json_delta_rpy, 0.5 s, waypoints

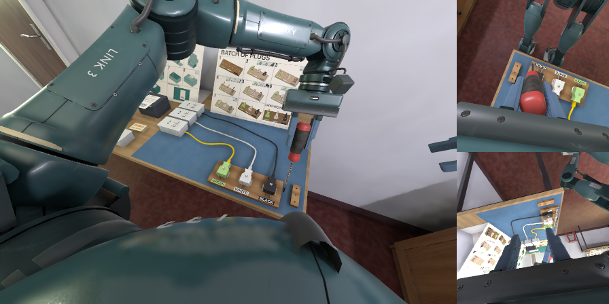R 456 -298 243, 1 66 -75, -100 0 -1, 44. L 420 -26 210, -46 -8 -88, -16 99 0, 32. Base. Head 23 49. Camera 101 30 482, 61 26 -75, 39 -92 0

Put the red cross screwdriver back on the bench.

{"right": {"position": {"x": -0.9, "y": 120.7, "z": -3.1}, "rotation": {"roll": 0.4, "pitch": 0.3, "yaw": 0.0}}, "left": {"position": {"x": 22.0, "y": -20.7, "z": 7.7}, "rotation": {"roll": -1.9, "pitch": 12.6, "yaw": 58.0}, "grip": 0.00}, "head": {"pan": -0.1, "tilt": 0.0}}
